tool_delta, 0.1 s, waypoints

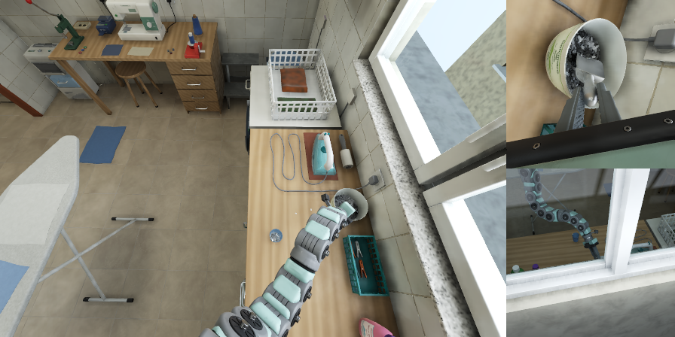R 419 859 225, 61 74 29, 58 -67 47, 21. Base. Camera 974, 0 89 46, 100 0 0

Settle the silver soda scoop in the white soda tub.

R505503501510504538479 B501500500
